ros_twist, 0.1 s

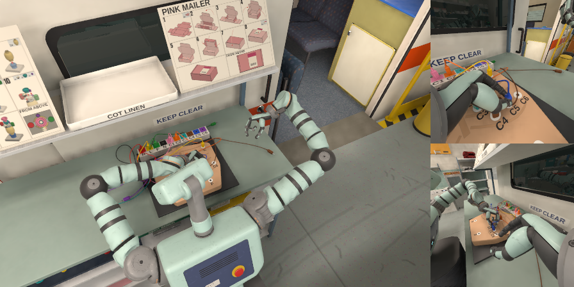R 432 -362 199, -51 57 -64, 74 67 0, 16, tips 13 19 104, 13 59 105, 5 37 62. L 479 -156 74, -29 -64 -71, -91 41 1, 1, tips 13 -29 104, 14 -47 105, 6 -38 53. Base. Camera -223 124 1096, 58 -28 -76, -45 -89 -2

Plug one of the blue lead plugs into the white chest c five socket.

right_twist: {linear: {x: 0.000, y: 0.000, z: 0.000}, angular: {x: 0.00, y: 0.00, z: 0.00}}
right_gripper: {position: 0.016}
right_thumb: {thumb_x: 0.000, thumb_y: 0.000, thumb_z: 0.000}
right_index: {index_x: 0.000, index_y: 0.000, index_z: 0.000}
right_middle: {middle_x: 0.000, middle_y: 0.000, middle_z: 0.000}
left_twist: {linear: {x: 0.002, y: 0.001, z: 0.013}, angular: {x: 0.00, y: 0.00, z: 0.00}}
left_gripper: {position: 0.000}
left_thumb: {thumb_x: 0.000, thumb_y: 0.000, thumb_z: 0.000}
left_index: {index_x: 0.000, index_y: 0.000, index_z: 0.000}
left_middle: {middle_x: 0.000, middle_y: 0.000, middle_z: 0.000}
cmd_vel: {linear: {x: 0.000, y: 0.000}, angular: {z: 0.00}}
